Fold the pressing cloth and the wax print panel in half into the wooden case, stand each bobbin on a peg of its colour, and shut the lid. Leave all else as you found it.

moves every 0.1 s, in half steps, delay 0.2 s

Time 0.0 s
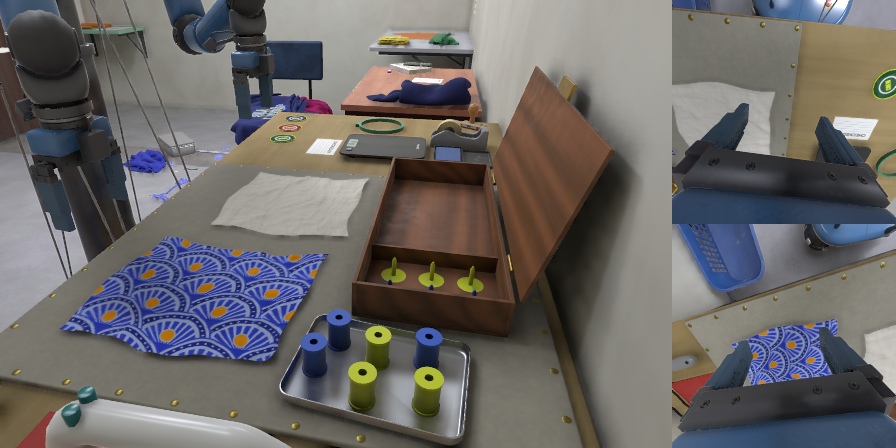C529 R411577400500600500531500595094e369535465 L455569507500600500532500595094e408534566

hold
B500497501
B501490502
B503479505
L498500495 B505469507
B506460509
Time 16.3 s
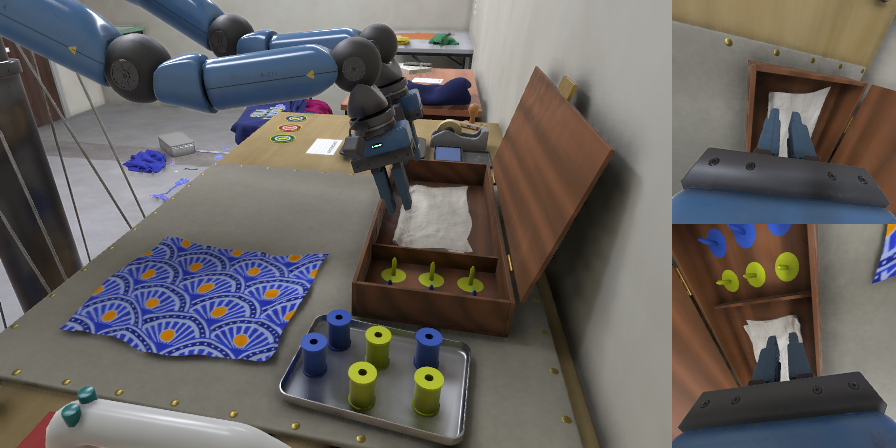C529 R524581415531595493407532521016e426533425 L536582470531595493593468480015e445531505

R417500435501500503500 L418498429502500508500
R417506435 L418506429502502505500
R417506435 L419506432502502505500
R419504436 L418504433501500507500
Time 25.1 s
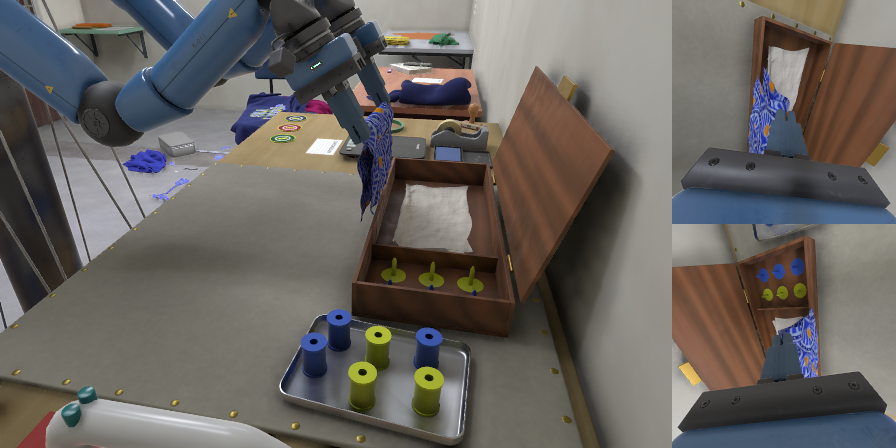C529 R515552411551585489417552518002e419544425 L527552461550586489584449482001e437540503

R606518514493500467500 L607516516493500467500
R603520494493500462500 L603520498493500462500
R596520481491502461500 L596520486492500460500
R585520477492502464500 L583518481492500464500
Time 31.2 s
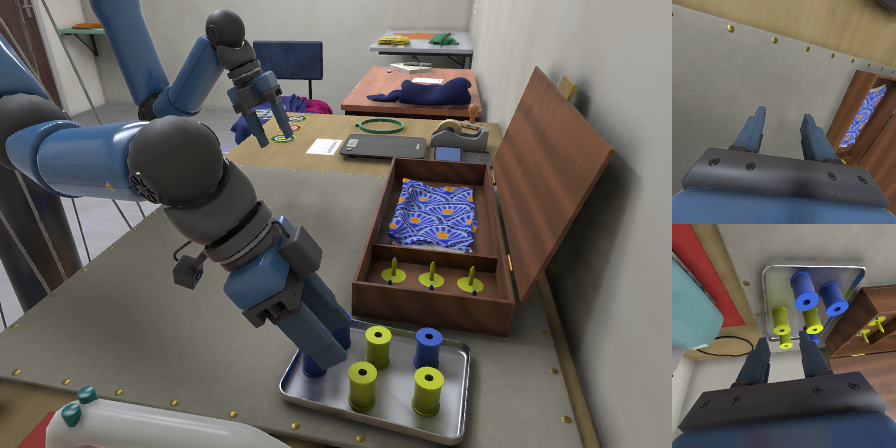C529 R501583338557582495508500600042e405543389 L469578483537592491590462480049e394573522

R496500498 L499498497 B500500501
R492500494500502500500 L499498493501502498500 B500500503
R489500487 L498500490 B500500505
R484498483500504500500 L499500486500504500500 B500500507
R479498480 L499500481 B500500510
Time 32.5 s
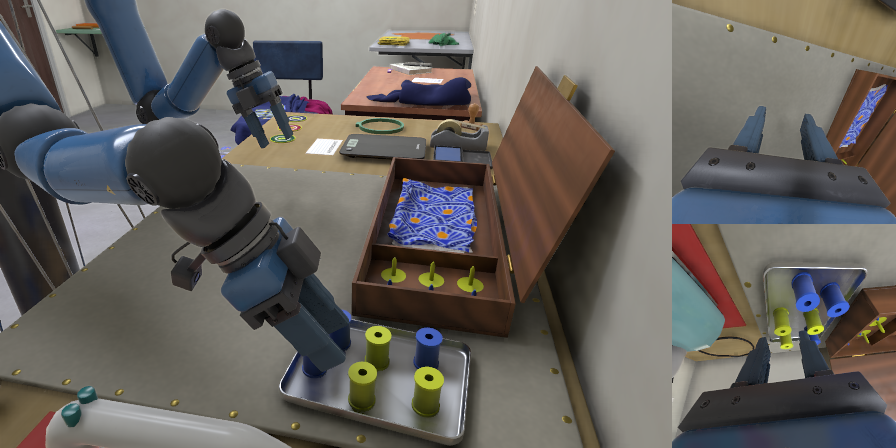C529 R501583337557582495508500600042e406547390 L469578482538592492590461480049e394571522

R450500453500510500500 L496500461500510500500 B500500522
R452498449500508500500 L498498461500510500500 B500500522
R450500449500508500500 L498498458500508500500 B500500523
R450500449500510500500 L497500460500508500500 B500500524
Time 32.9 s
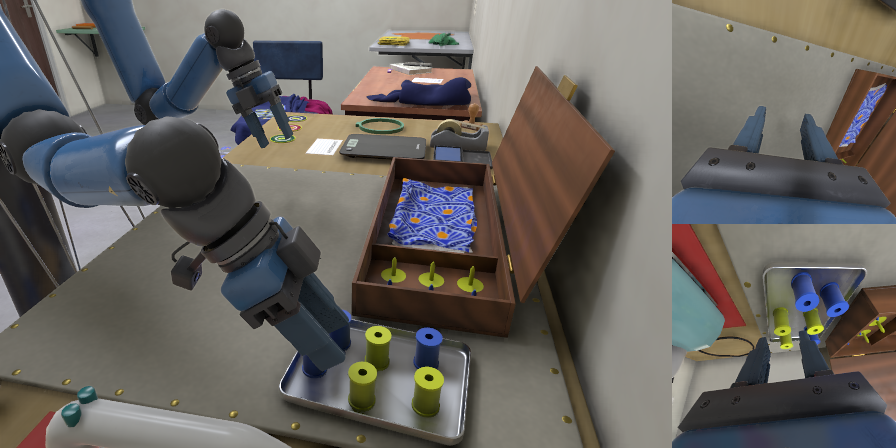C529 R501583337557582495508500600042e408549391 L469578482538592492590461480049e392570523

R449500450500510500500 L497500460500510500500 B500500523
R451498451500510500500 L497500460499510502500 B500500523
R451500451500510500500 L497498460499510502500 B500500522
R453500452500508500500 L497500462500508500500 B500500522
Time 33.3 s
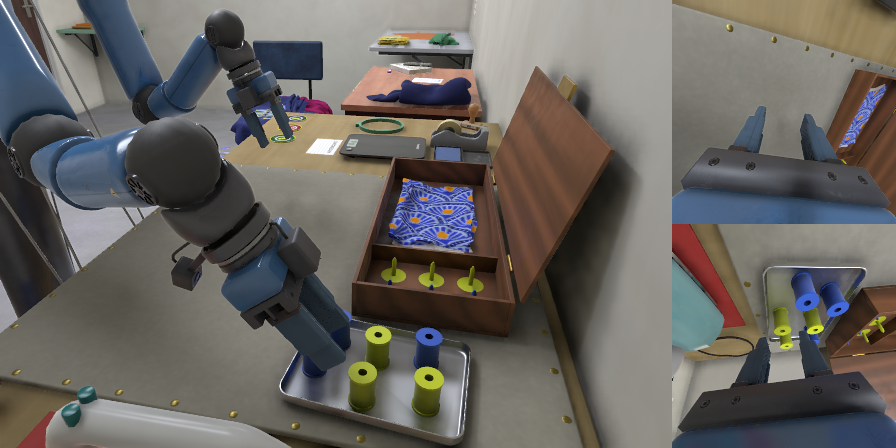C529 R501583338557582496508500600042e409551392 L469578482538592492590461480049e392569523

R457500454500508500500 L497500462498508499500 B500500521
R459500458500508500500 L498500465498508499500 B500500520
R460500460499508502500 L498498470500508500500 B500500518
R463498462499506502500 L497498471500506500500 B500500516
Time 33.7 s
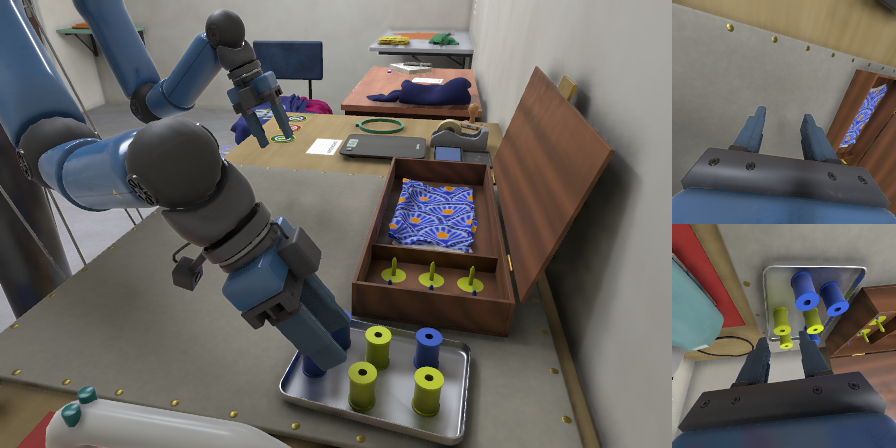C529 R501583338557582496508500600042e410552393 L469578483538592491590461480049e391568523

R468498467500506500500 L497498471500506500500 B500500515
R470498471500506500500 L498500474500506500500 B500500514
R475500475500504500500 L500500479500506500500 B500500512
R480500478500504500500 L500500484 B500500510
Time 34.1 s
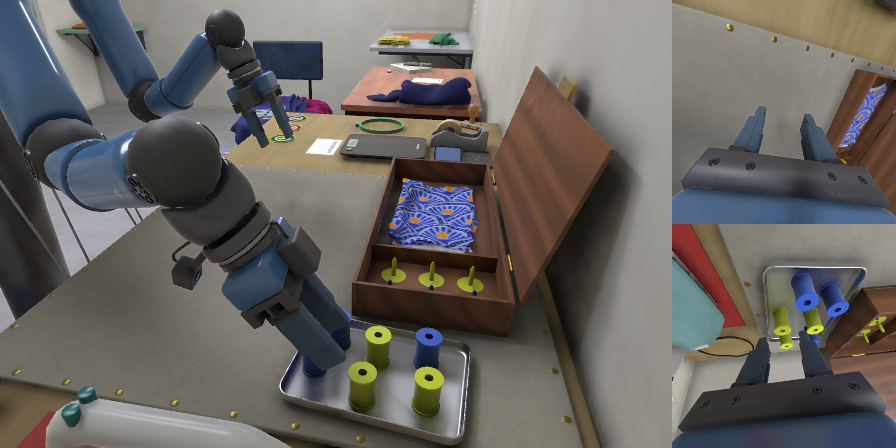C529 R501583338557582495508500600042e412553394 L469578482538592492590461480049e390567523

R484500483 L498498487500502500500 B500500508
R489500487500502500500 L498498490500502500500 B500500506
R492500494 B500500504
R495498497 L499500497
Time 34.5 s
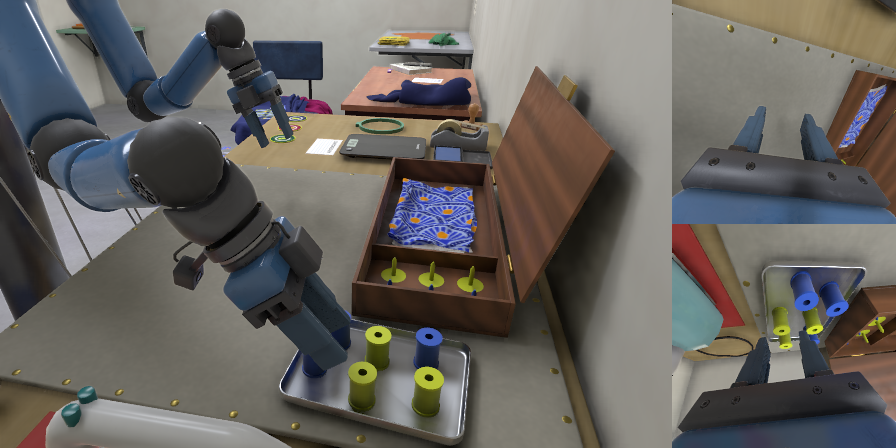C529 R501583338557582496508500600042e413553395 L469578483538592492590462480049e389566523

R498498499
hold
hold
R515508497
R528518494499500497500
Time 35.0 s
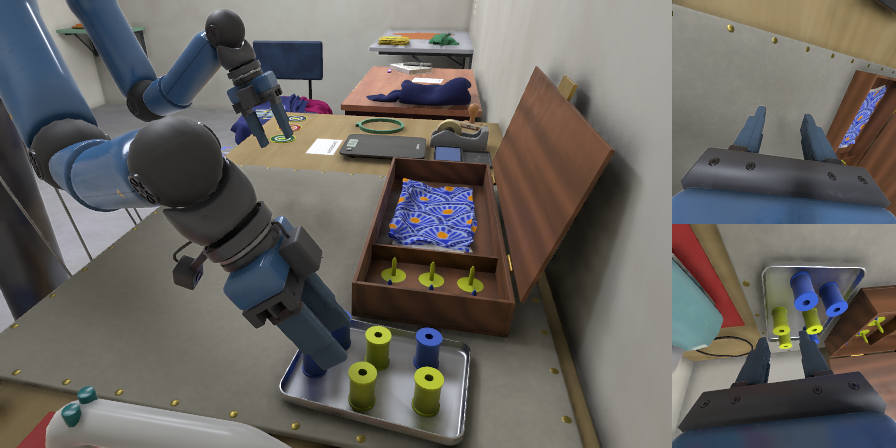C529 R501583338557582496508500600042e413553395 L469578483538592492590462481049e389566523

R532522495
R528520494499500497500
R516510495
hold
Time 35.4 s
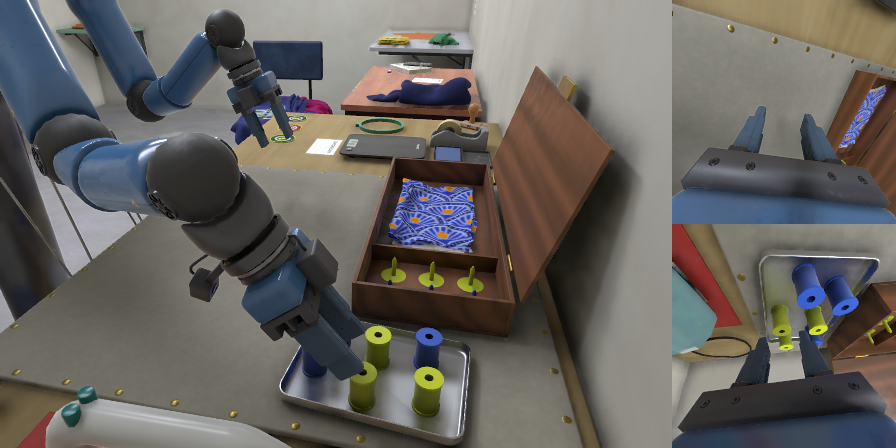C529 R506587337558582496508500600042e415551394 L469578483538592492590462481049e389566523

hold
R499498502
hold
hold
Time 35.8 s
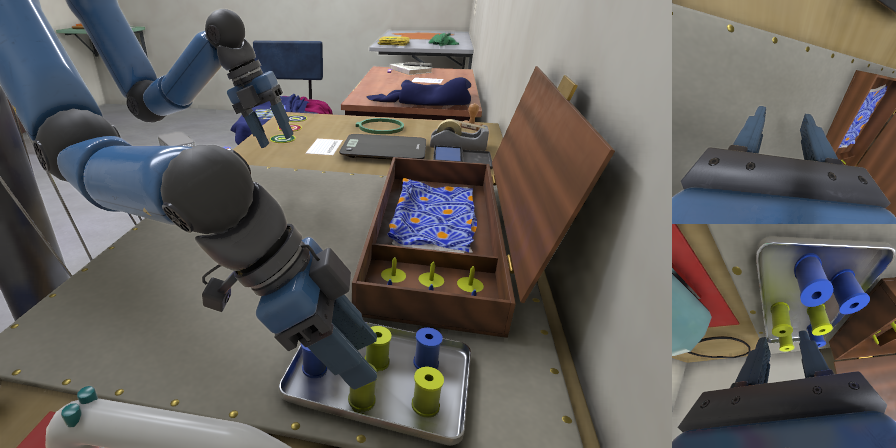C529 R508588336559581495507500600042e416550394 L469578483538592492590462481049e389566523

hold
R500498500
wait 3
R499518502
R499536502
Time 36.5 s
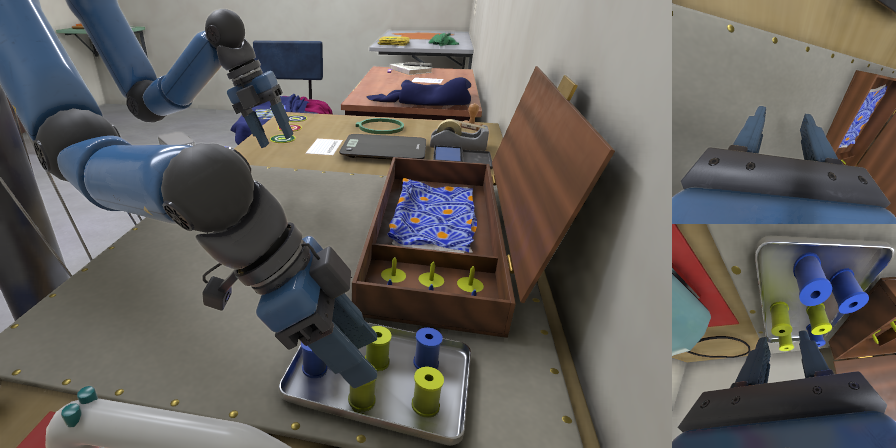C529 R509588336559581495508500600042e416549394 L469578483538592492590462481049e389566523

R500540500
R500536500
R500522500
hold
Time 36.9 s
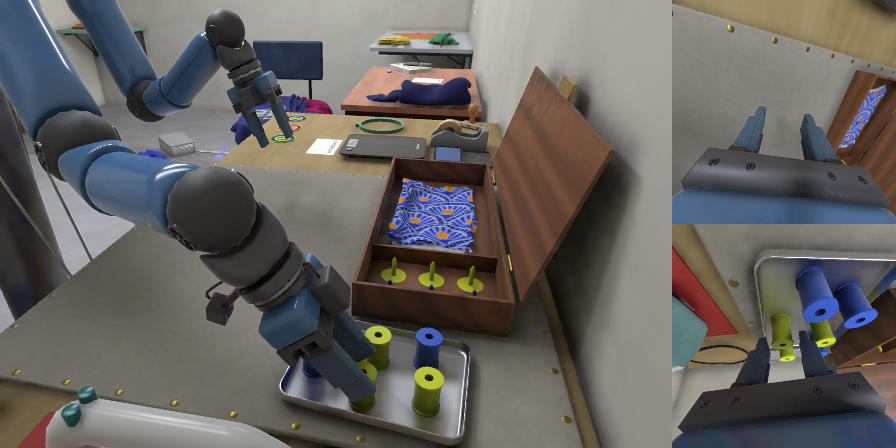C529 R509595337558581496507500600042e416550394 L469578483538592492590462481049e389566523

hold
R497498501500500500484
hold
hold
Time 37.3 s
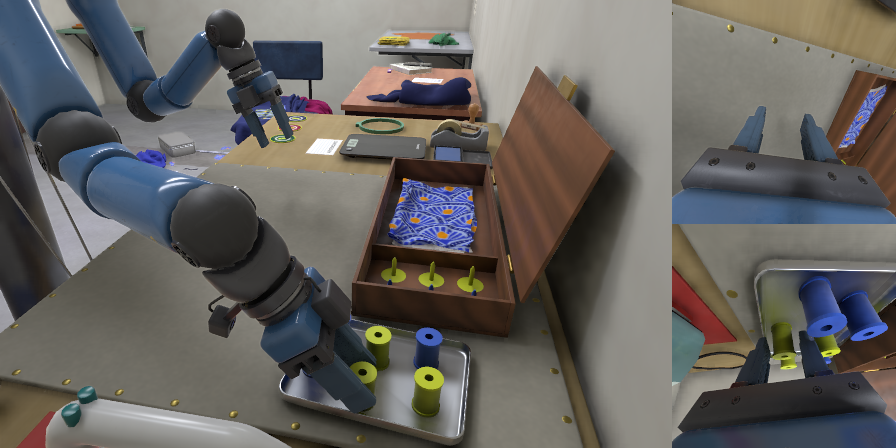C529 R509597337559581495507500600042e416550394 L469578483538592492590462481049e389566523

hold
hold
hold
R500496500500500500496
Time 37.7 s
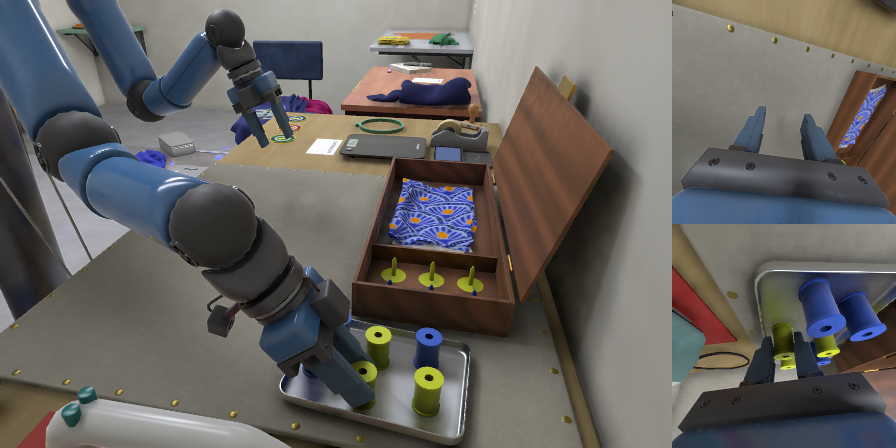C529 R508597337558581496507500600029e416550394 L469578483538592492590462481049e389566523

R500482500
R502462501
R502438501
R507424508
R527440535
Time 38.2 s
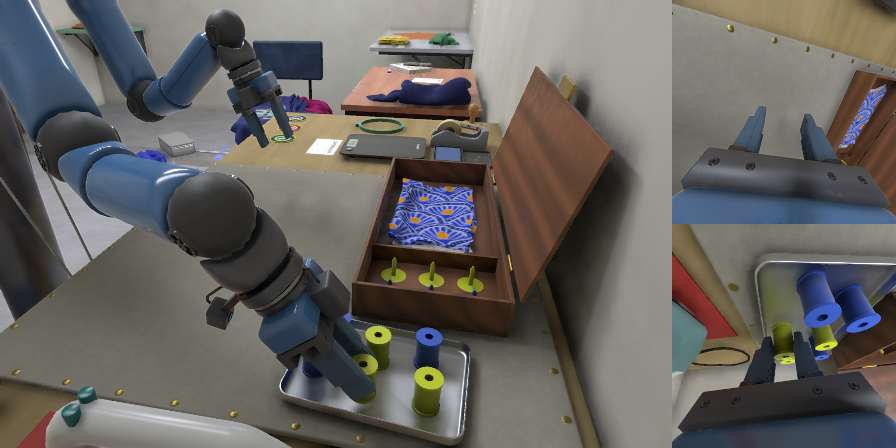C529 R509593337559581495508500600029e416550394 L469578483538592492590462481049e389566523

R548468562
R563488577
R567498579
R565502578
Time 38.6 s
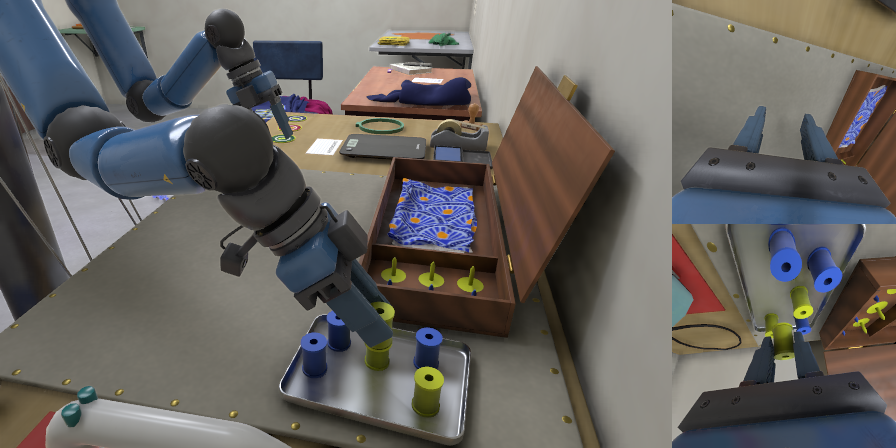C529 R514581344558581495508500600029e420549397 L469578483538592492590462481049e389566523

R564502580
R564500580
R562500579
R565500578
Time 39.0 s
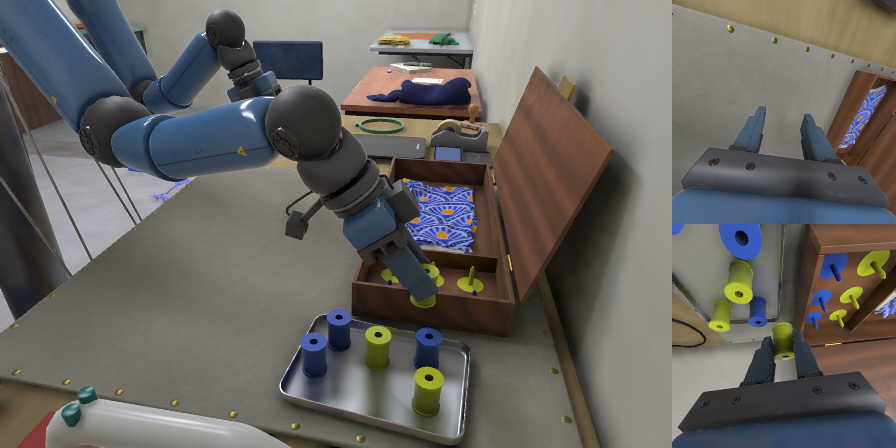C529 R529581361558581495508500600028e427547404 L469578483538592492590462481049e389566523

R563502577
R559506572
R550512563
R531522539
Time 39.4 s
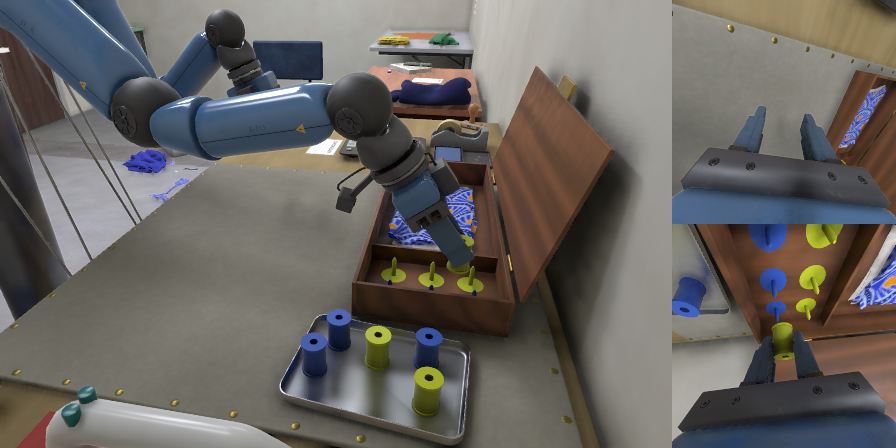C529 R545582381558581495507500600028e438540413 L469578483538592492590462481049e389566523

R512526516
R501516503
hold
R498500499
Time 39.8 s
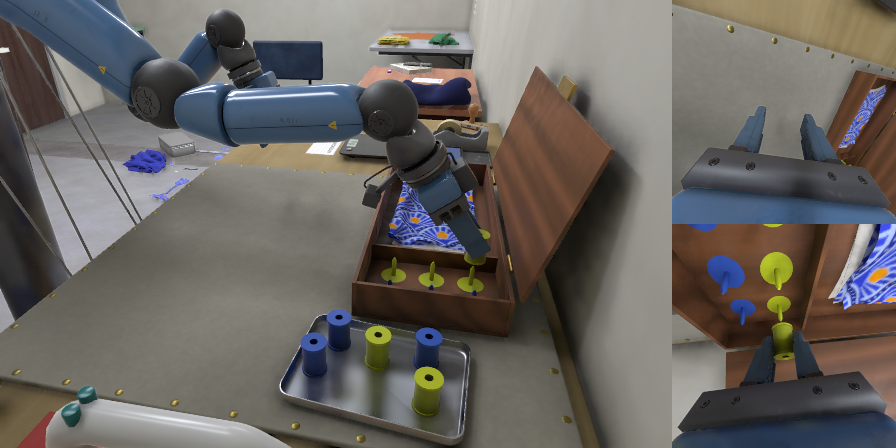C529 R551586388558581495508500600028e441537415 L469578483538592492590462481049e389566523

hold
R500500500
R500508500500502500500
R498520499
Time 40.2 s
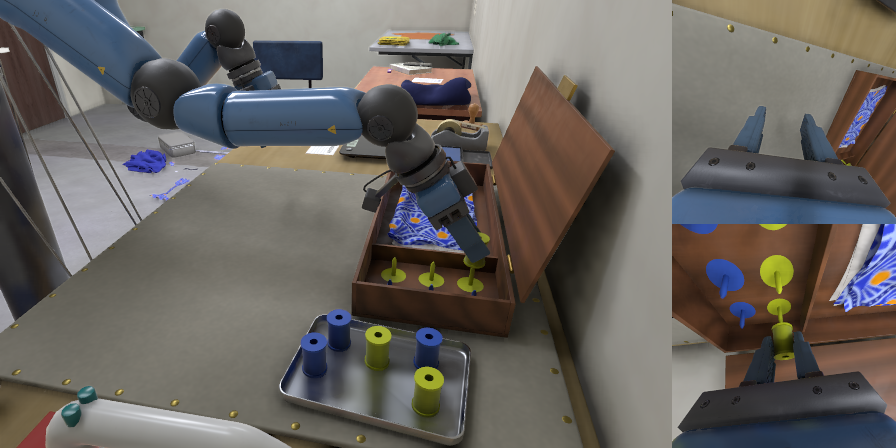C529 R551587388559581495507500600028e441538415 L469578483538592492590462481049e389566523

R498530499
R498534499
R500530500
R500522500500500500510
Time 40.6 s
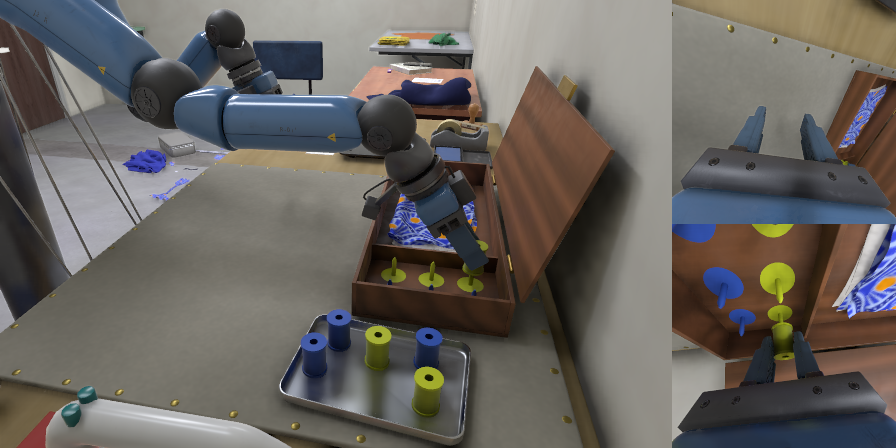C529 R551591388558581495508500600028e441537415 L469578483538592492590462481049e389566523

R497512501
R497504501
hold
hold
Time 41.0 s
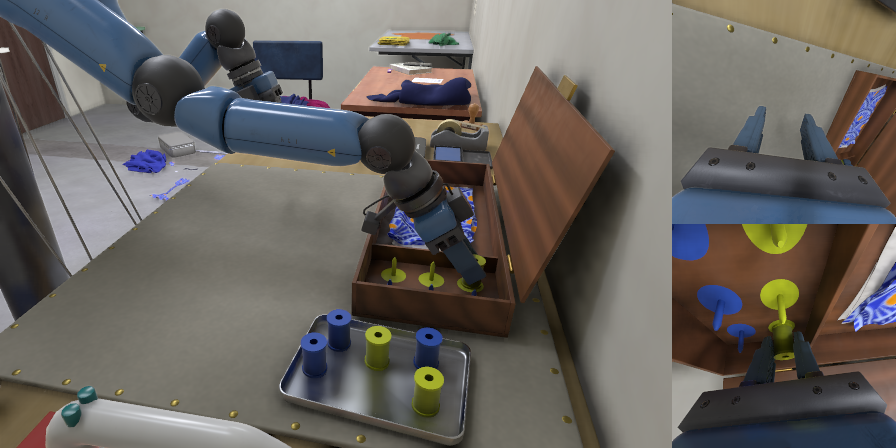C529 R551596388558581495508500600028e441537415 L469578483538592492590462481049e389566523

hold
hold
hold
R500484500
R500464500
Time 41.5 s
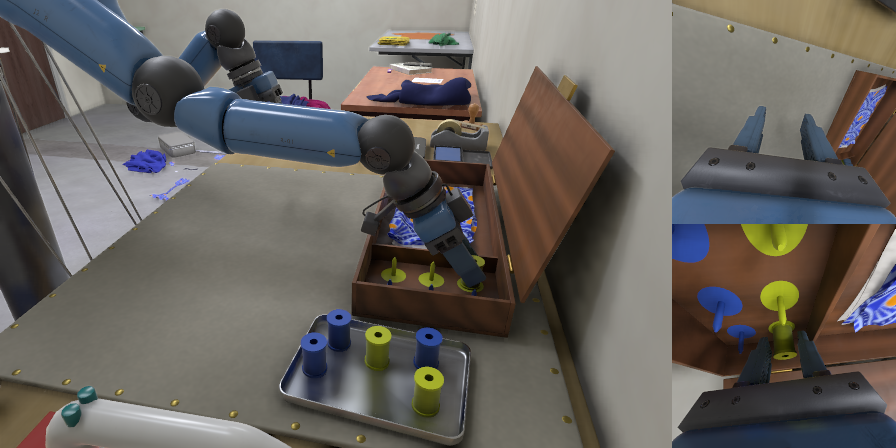C529 R551596388558581495508500600038e441537415 L469578483538592492590462481049e389566523

R495442497
R485432490500502500500
R460454469500510500500
R432484450502518501503
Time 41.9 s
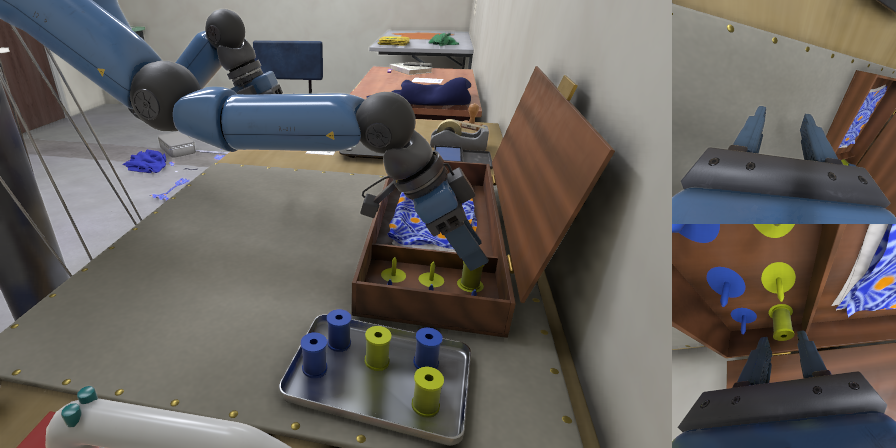C529 R550587387559581495508500600038e440538415 L469578483537592492590462481049e389566523

R419500439502520501500
R418504438500520500500
R417506440500522500500
R417506440500522500500
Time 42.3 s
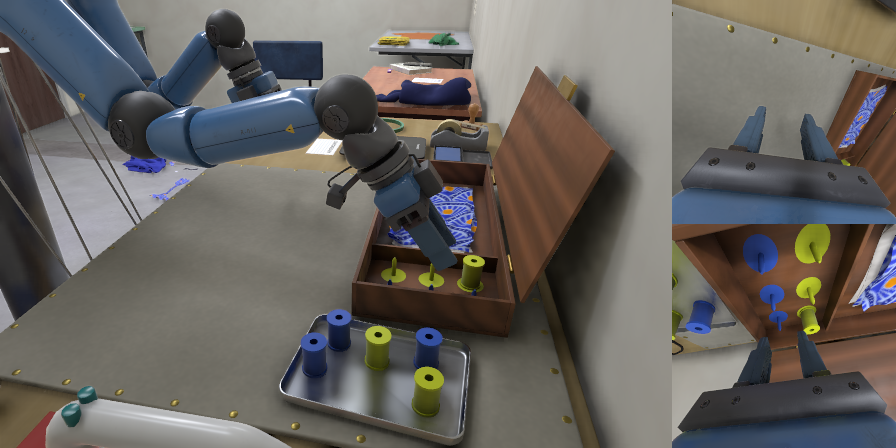C529 R535583377557581488521500598038e431548414 L469578483537592492590462481049e389566523

R419504439500520500500
R419504439500520500500
R418504441500520500500
R418504441499520502500
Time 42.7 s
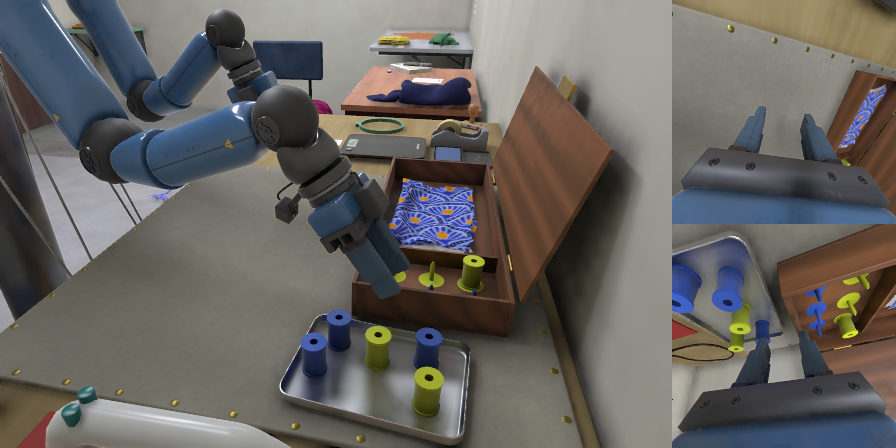C529 R515584361554581478538499592041e416559412 L469578483538592492590462481049e389566523

R423504445499520502500
R433506451500518500500
R456514468500512500500
R478520486
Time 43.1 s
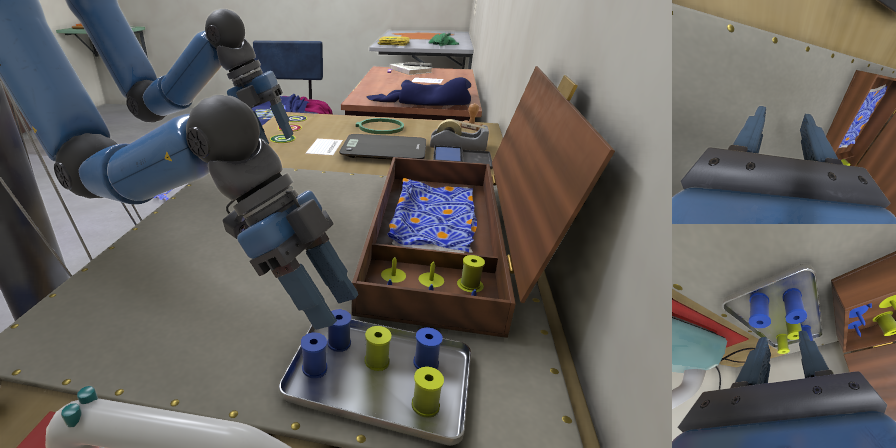C529 R499585351551581471550500586041e409563411 L469578483538592492590462481049e389566523

R493514496
hold
R500500500
R500500500
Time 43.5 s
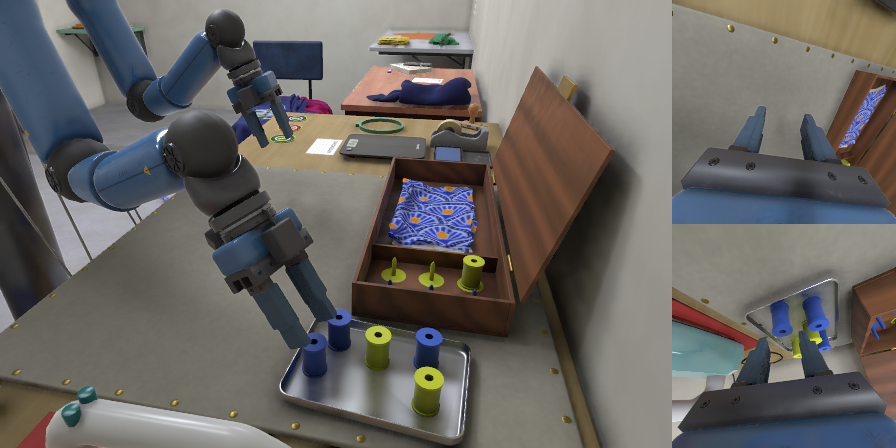C529 R495588347550581469553500585041e405565411 L469578483538592492590462481049e389566523

R500502500
R500518500500502500500
R500534500
R501538503
R501536503
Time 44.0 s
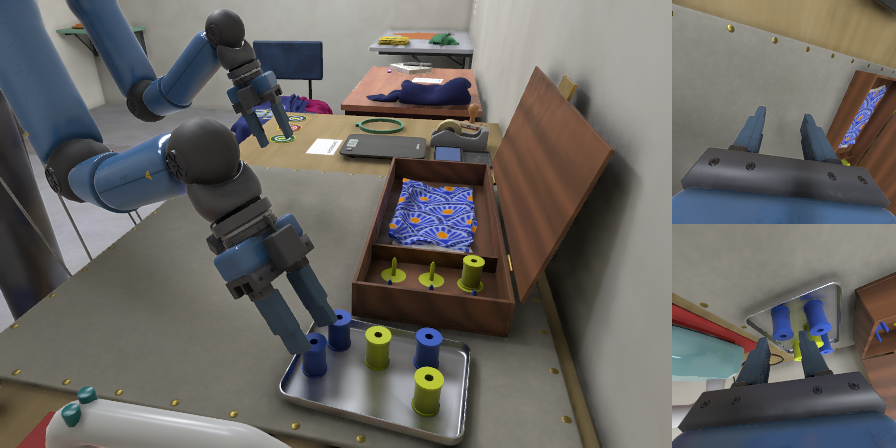C529 R495591347549581469554500584041e405565412 L469578483538592492590462481049e389566523

R500520500498500499500
hold
hold
R500500500500500500484
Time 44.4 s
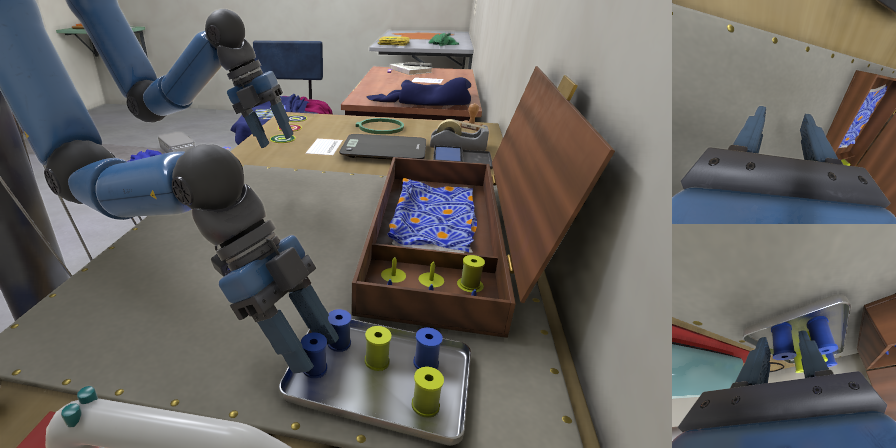C529 R495597347550581468554500584041e403566413 L469578483538592492590462481049e389566523

hold
hold
hold
hold
hold
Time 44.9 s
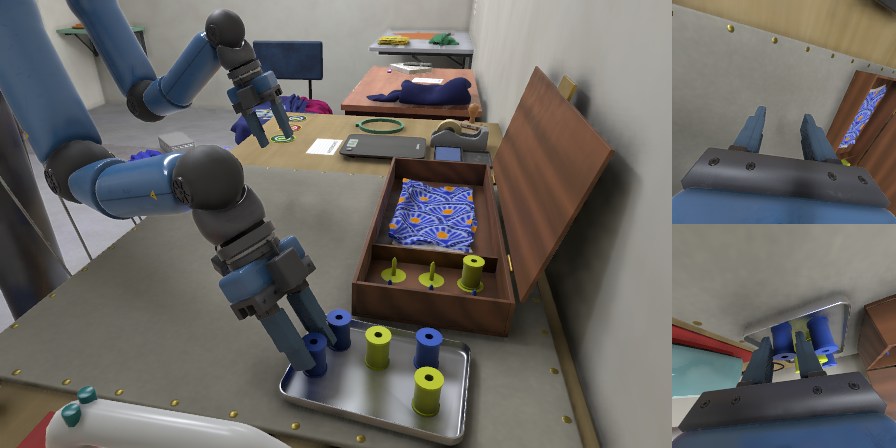C529 R495597347550581468554500584029e403566413 L469578483538592492590462481049e389566523

R500496500500500500496
R500480500
R499460502
R501436503
R512422507
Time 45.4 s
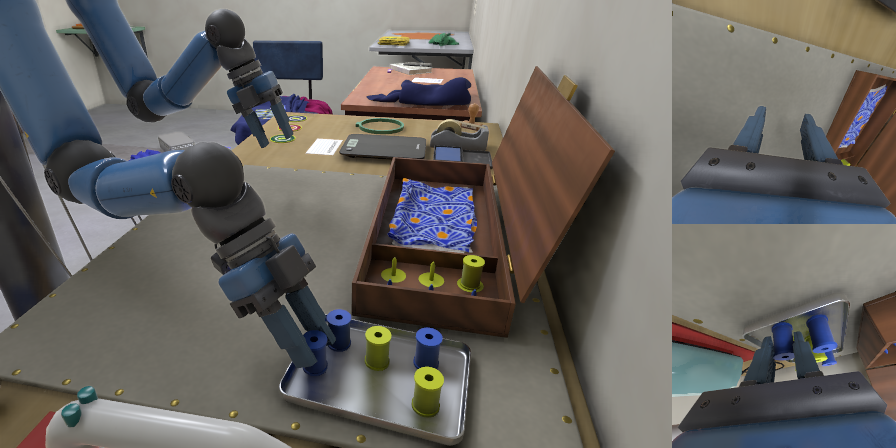C529 R495595347550581468554500584028e404566413 L469578483538592492590462481049e389566523

R545442522500498500500
R577472539500496500500
R593492547
R595500546500496500500
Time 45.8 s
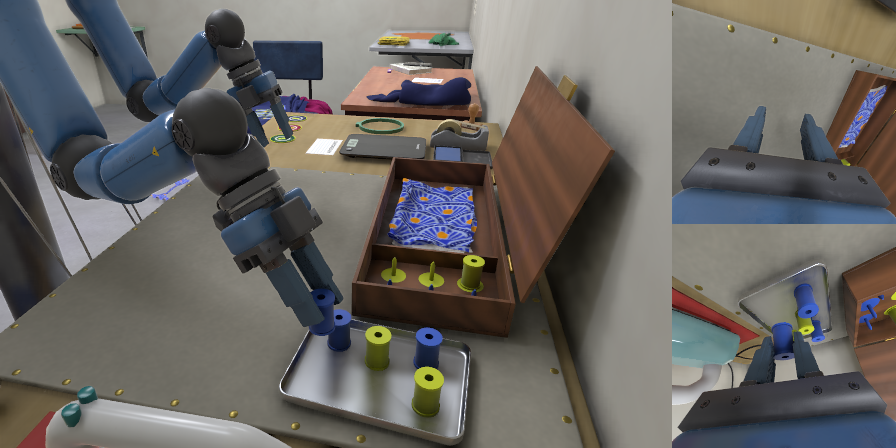C529 R500581350550581468554500584028e409563411 L469578483538592492590462481049e389566523

R594502548500496500500
R593500547500496500500
R594500548500496500500
R594500548501496498500
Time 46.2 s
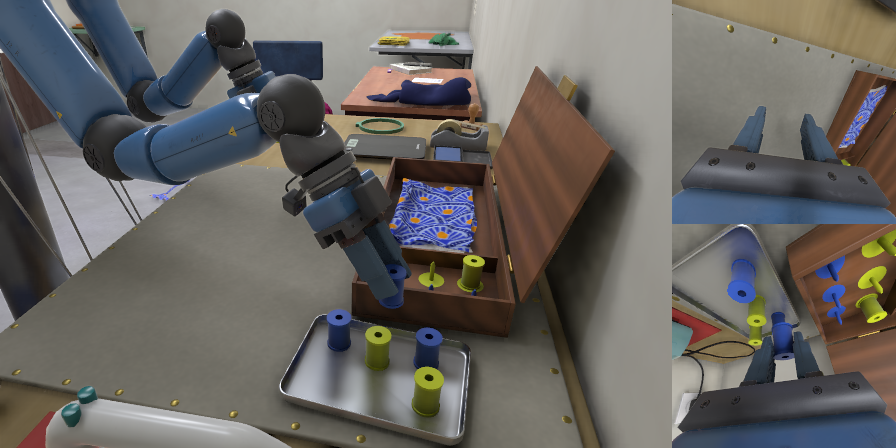C529 R521581360550581470551500586028e422555412 L469578483538592492590462481049e389566523

R587506544
R577512539500496500500
R549522524
R519528510
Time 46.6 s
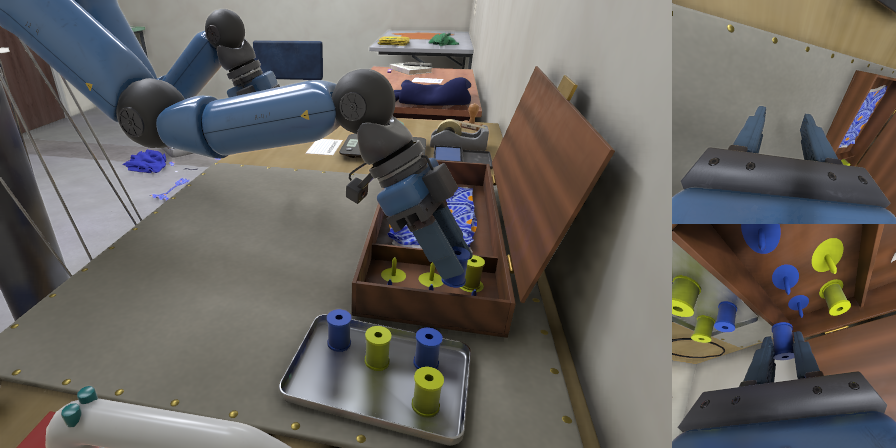C529 R541582370551581471549500587028e436542414 L469578483538592492590462481049e389566523

R502520501
hold
hold
hold
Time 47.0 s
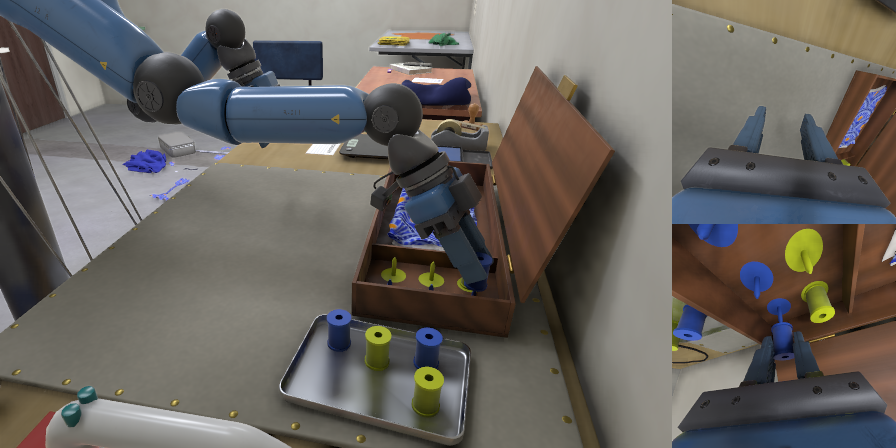C529 R548587374551581472548500588028e442536415 L469578483538592492590462481049e389566523

R499510502
R499520502
R499530502
R500534500499500497500
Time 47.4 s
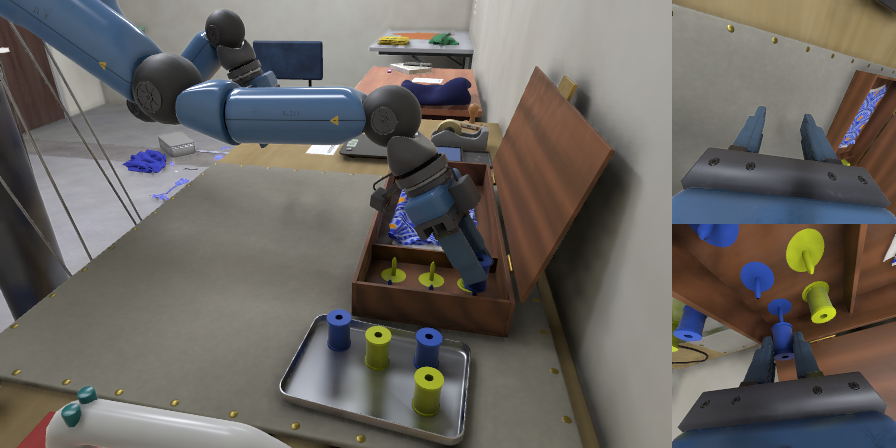C529 R548587374551581472548500588028e442536415 L469578483538592492590462481049e389566523

R500530500
R498524499500500500510
R500512500
hold
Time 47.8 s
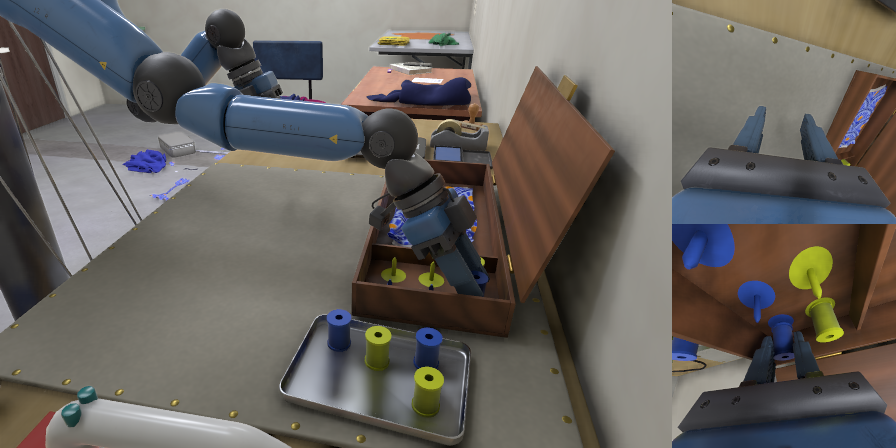C529 R548595374552581472548500588028e442535415 L469578483538592492590462481049e389566523

hold
hold
hold
hold
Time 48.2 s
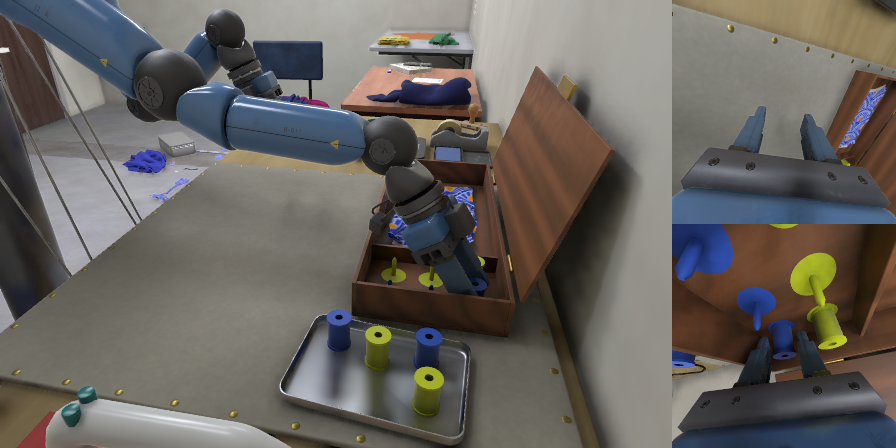C529 R548596374552581472548500588038e443534415 L469578483538592492590462481049e389566523

hold
R498500499
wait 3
R500482500
R498460499
R492440498500498500500
R479432493500496500504
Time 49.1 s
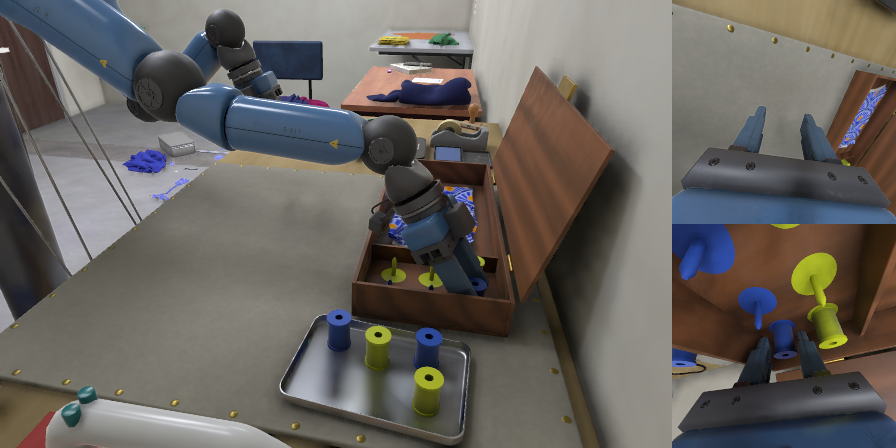C529 R548595374552581472548500588038e442535415 L469578483538592492590462481049e389566523

R446456482500496500500
R416488471500494500500
R405504465500492500500
R403506464500490500500
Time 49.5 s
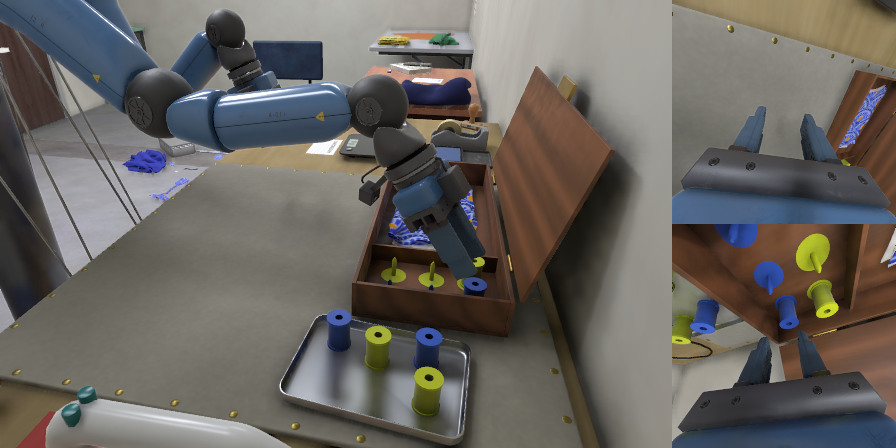C529 R542583372553581473546500589042e436543414 L469578483537592492590462481049e389566523

R402508466500490500500
R402508466499492502500
R409506467501492503500
R418508470502492501500
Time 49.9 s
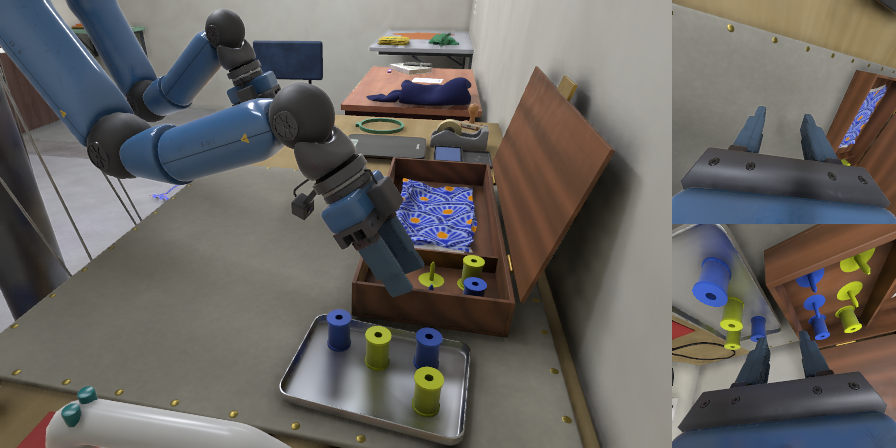C529 R521584364555580476540500592042e420557413 L469578483537592492590462480049e389566523

R445518480
R472524489500498500500
R490516497
hold
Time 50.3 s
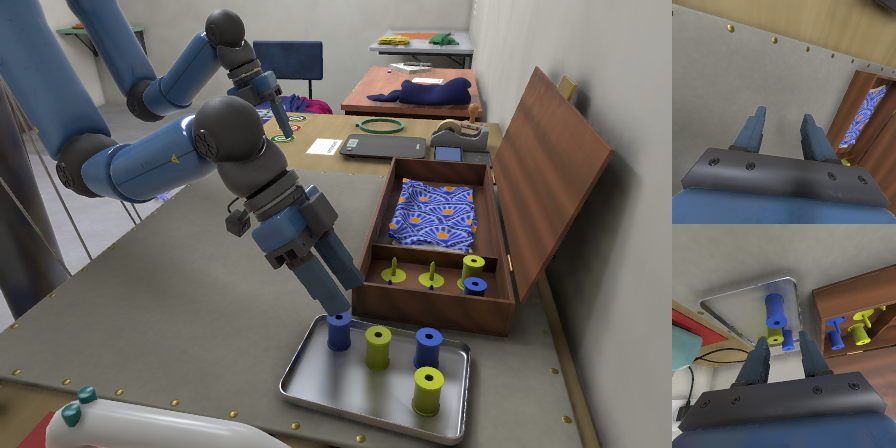C529 R503586358555581480535500594042e407564413 L469578483538592492590462481049e389566523

hold
hold
R498516499
R498534499
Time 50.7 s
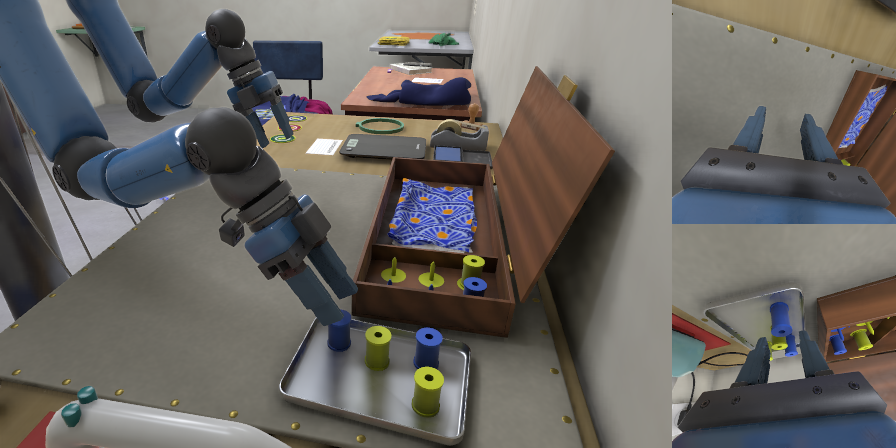C529 R502588358555581480535500594042e407565413 L469578483538592492590462481049e389566523

R500542500
R500536500
R499520502
R499506502
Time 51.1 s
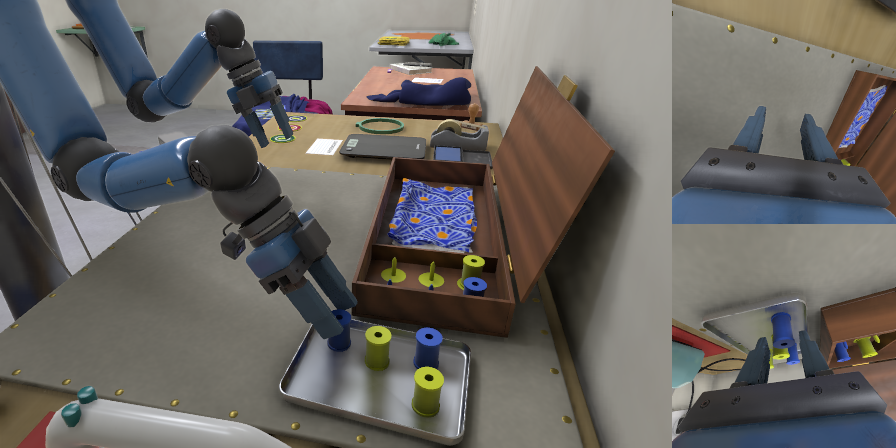C529 R502594358555581480535500594042e406565414 L469578483538592492590462481049e389566523

hold
R500498500499502502484
hold
R500498500500500500500
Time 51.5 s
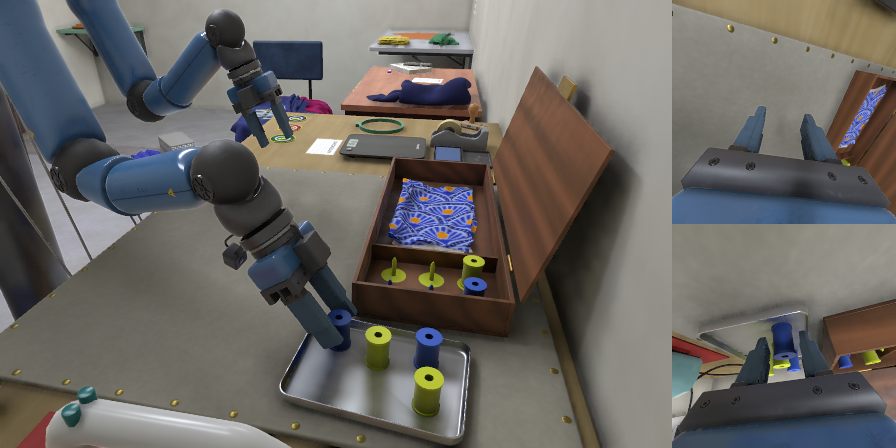C529 R502597358555581479535500594042e405566414 L469578483538592492590462481049e389566523

hold
R498500499
R498500499500500500496
R500496500
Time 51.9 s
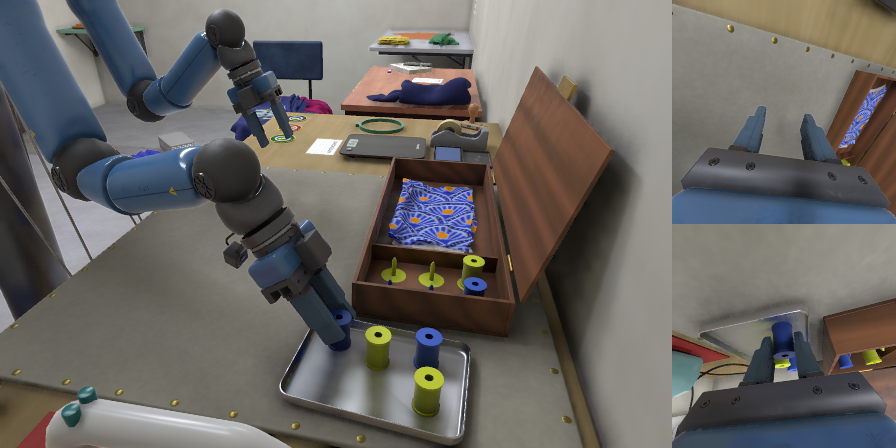C529 R502597358555581479535500594029e405566414 L469578483538592492590462481049e389566523

R500482500
R502460501
R504432505
R513420509
